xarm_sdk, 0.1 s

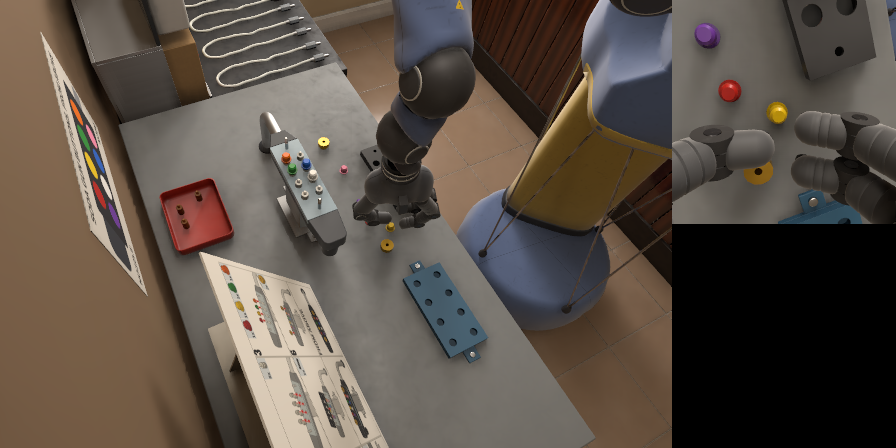R 534 -528 49, -12 9 -99, -41 90 13, 11, tips 0 -18 159, 15 16 160, -15 16 160. Base. Camera 993 -526 769, -49 -12 -86, -34 94 6
arm.set_servo_cartesian([533.7, -528.1, 48.7, 172.4, -4.3, -155.2])
arm.set_gripper_position(61)
arm.move_thumb(0.0, -17.7, 158.9)
arm.move_index(15.2, 15.6, 160.1)
arm.move_middle(-15.2, 15.8, 159.7)
base.move(0.0, 0.0, 0.0)

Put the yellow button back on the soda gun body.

arm.set_servo_cartesian([536.4, -526.6, 31.9, 172.1, -3.7, -154.1])
arm.set_gripper_position(63)
arm.move_thumb(0.0, -18.4, 159.0)
arm.move_index(15.2, 15.5, 160.1)
arm.move_middle(-15.2, 16.0, 159.8)
